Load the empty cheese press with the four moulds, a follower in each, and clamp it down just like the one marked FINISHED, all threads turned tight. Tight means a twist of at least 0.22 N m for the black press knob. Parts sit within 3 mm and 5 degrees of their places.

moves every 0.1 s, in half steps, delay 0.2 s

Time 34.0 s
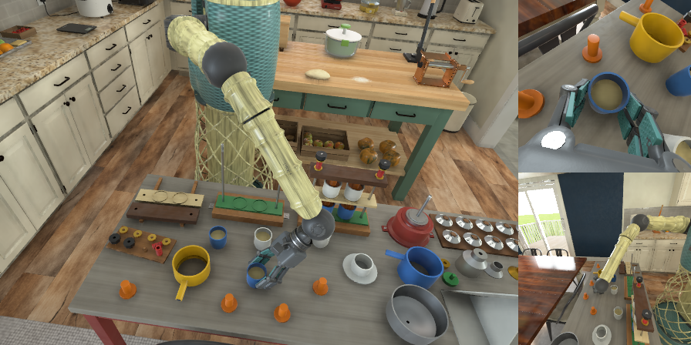C540 R512697367440577480468500595069e479577444

R500496500
R506488501
R512476503500500497500
R518458506503500490500e480466498
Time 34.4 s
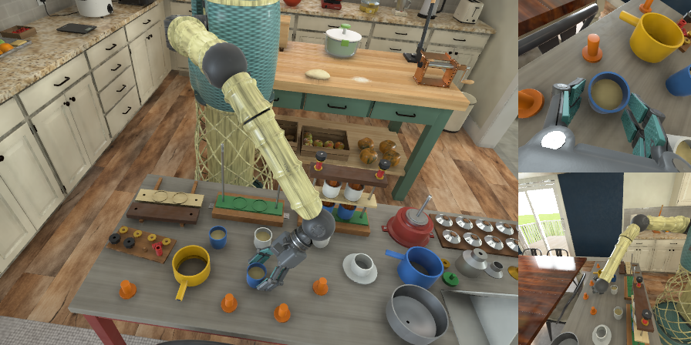C540 R512697367440577480468500595072e479577444

R515446506508498481500
R500446500517496466500
R486450495521494453500
R478458492521492446500
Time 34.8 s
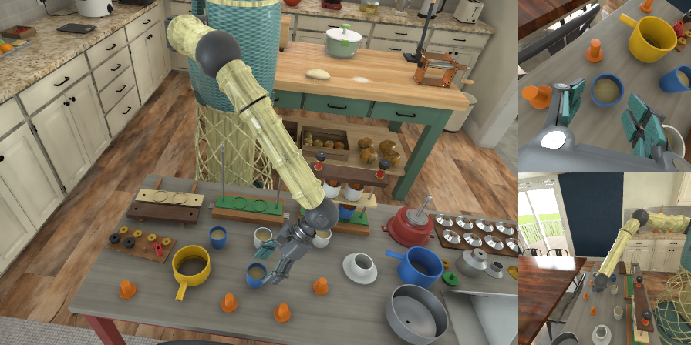C540 R514687368451586484466499594072e470567442

R477464493521492446500e341478472
R479470493519494452500
R482476494515494460500
R489486496510496474500
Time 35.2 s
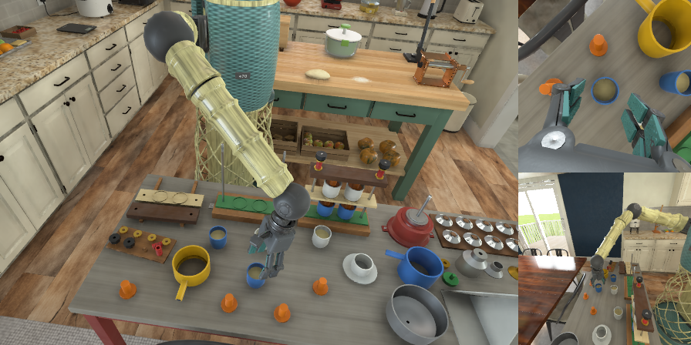C540 R510679367486599495460499592072e440561437

R493492498506498485500
R500496500
R500498500502500496500
hold
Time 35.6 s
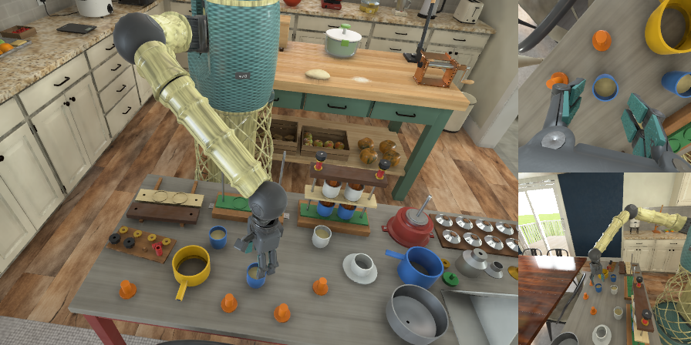C540 R508677366499600500458500591072e429562436

hold
hold
hold
R498512501
R498528501
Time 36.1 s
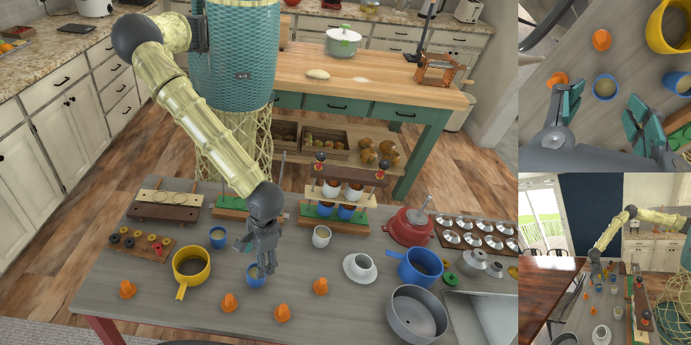C540 R508677366500600500458500591072e429562436

R498546501
R498558501
R498558501e504538492
R500550500
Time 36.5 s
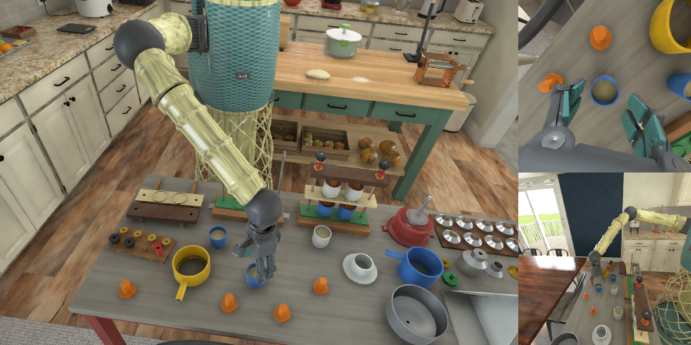C540 R508684366500600501458500591072e430565435

R500534500
R501524502
hold
R500502500
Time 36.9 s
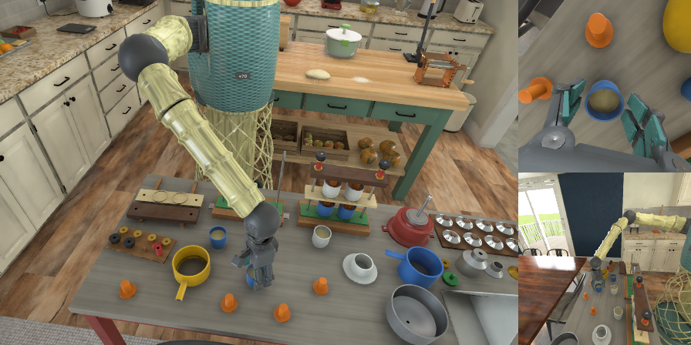C540 R508694366500600501458500591072e431572434

hold
hold
R500500500500500500477
hold
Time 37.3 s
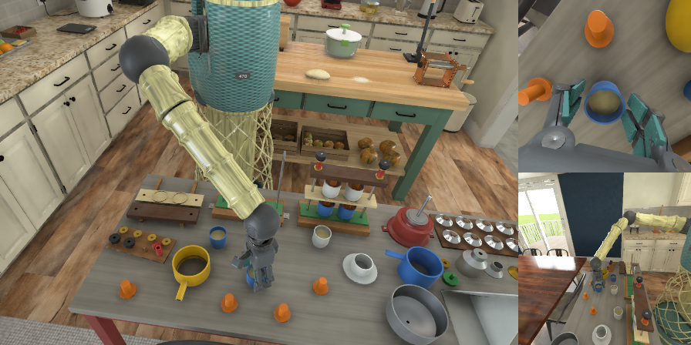C540 R508695366500600500458500591072e431573434

hold
hold
R501496502
R501484502
R501466502
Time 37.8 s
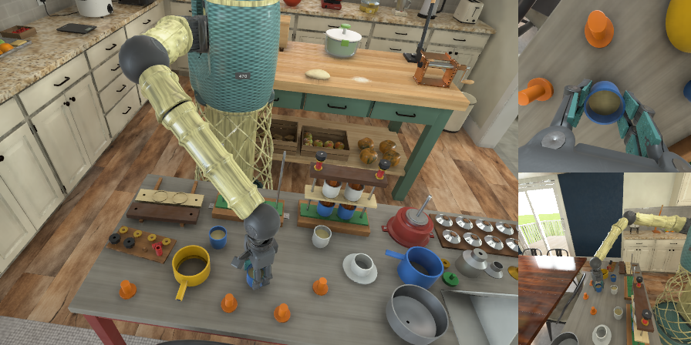C540 R508695366500600500458500591053e431573434

R501434504
R501408514e480440513
R500396536e469424519
R496402559e463414527
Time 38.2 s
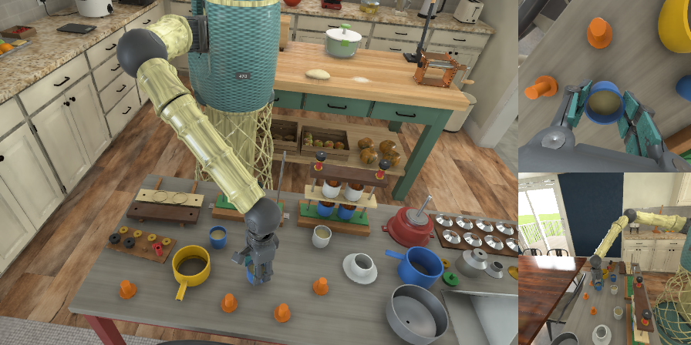C540 R508685367500600500458500591053e429564436

R491416583e459410532
R490434601e457418533
R489452613e463424534
R488466618e469432535
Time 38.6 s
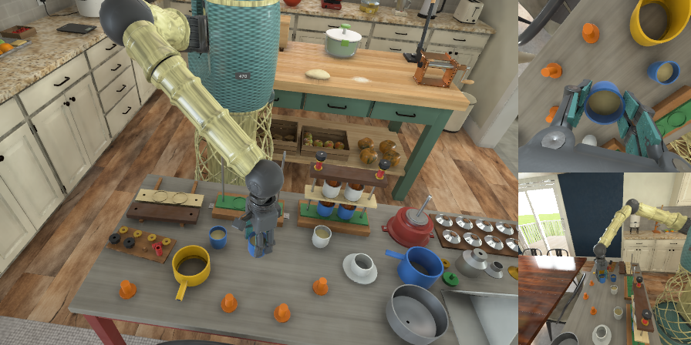C540 R507666381500600499458501591053e420546442

R490482620e477440533
R494496622e487450528
R500518620e503462520
R506538612e523476513
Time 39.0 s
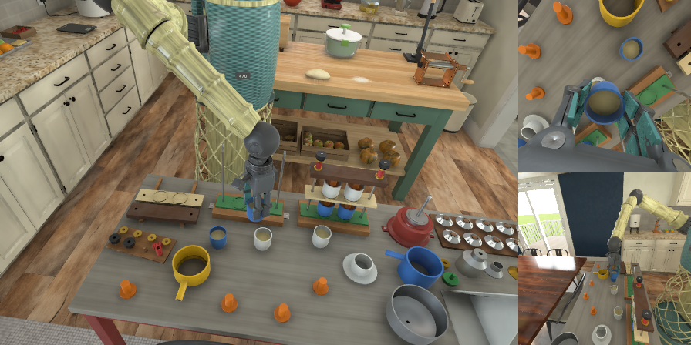C540 R505660406500600499458501591053e415532449

R513558591e540496499
R517568568e548512490
R519568546e550522486
R518560529e546524487
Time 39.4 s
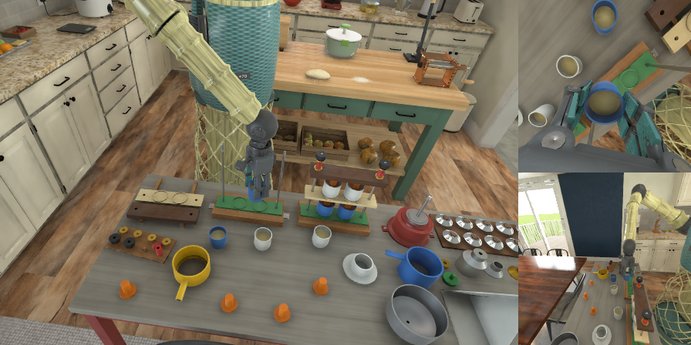C540 R506669427500600500458500591053e423530450

R512542519e533520490
R507526509e519512492
Re509506495
R501504502
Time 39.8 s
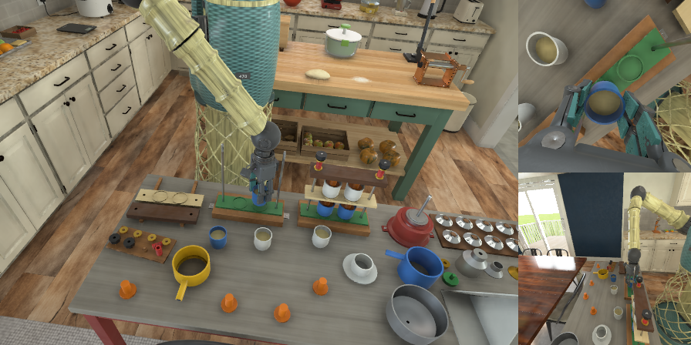C540 R509681433500600500459500591053e431534448

hold
hold
hold
hold
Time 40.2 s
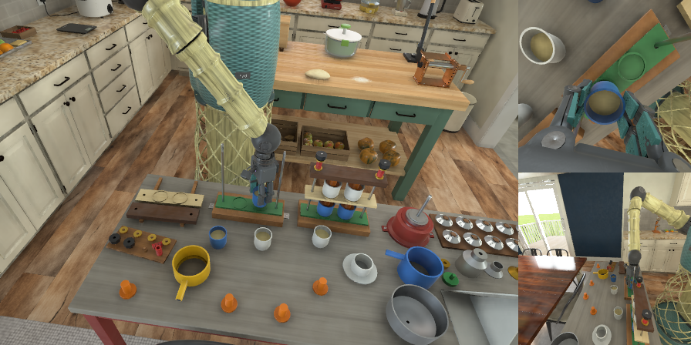C540 R510682433500600500459500591053e431534447

hold
R501504502
R501512502
R501516502
R501514502
R501512502
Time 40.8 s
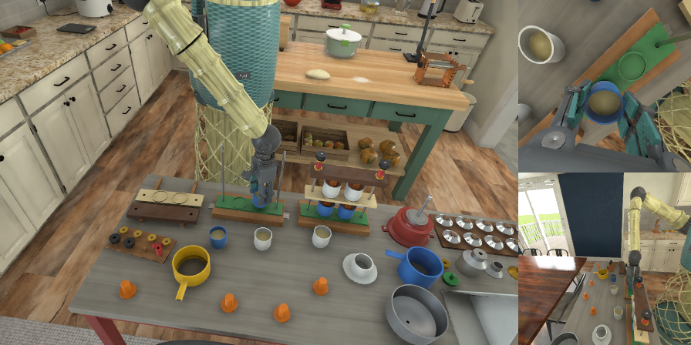C540 R510684433500600500458500591053e433535447

R500510500500500500513
hold
hold
hold
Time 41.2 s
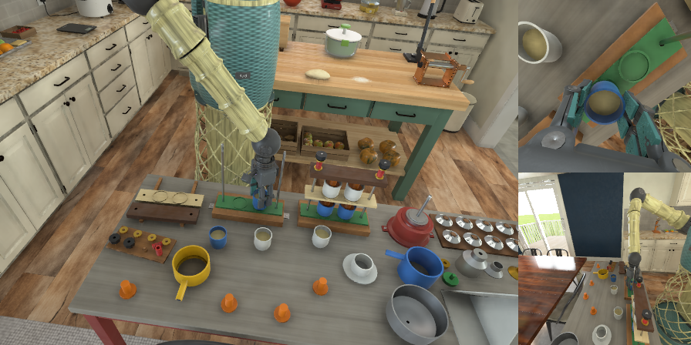C540 R510686433500600500458500591064e434537446

hold
hold
R500486500
R500468500
R496446498e468474515
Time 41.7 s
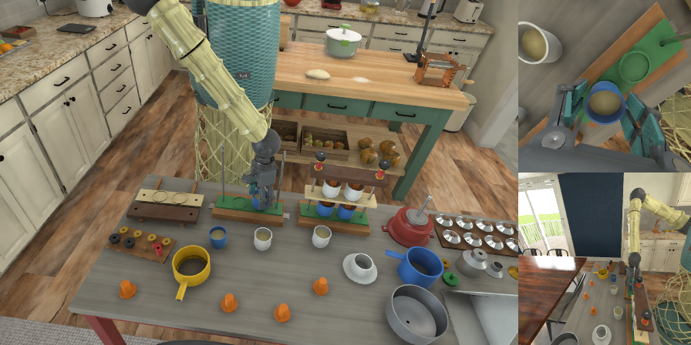C540 R510685433500600500458500591066e433536447

R490436490e457470516
R483436468e449478512
R480444442500502500474e448492505
R491456413e458512495
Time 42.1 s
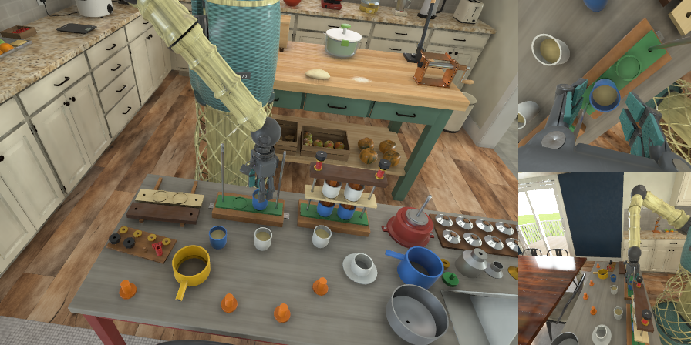C540 R508673430500600500459500591066e425530450

R503468391500502500500e479528486
R516480381500504500500e500540477
R525488379498504501500e517546474
R530494380498504501500e532552473
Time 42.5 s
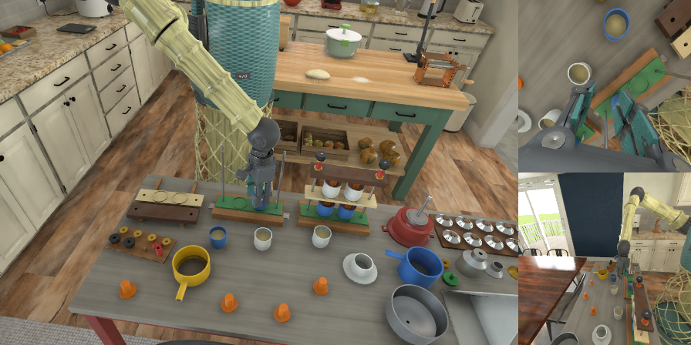C540 R508665409501600501460500592040e419535447

R534500382e542558472
R536504380497504500500e549562472
R536512380497504500500e557568473
R539518381497504500500e564578475
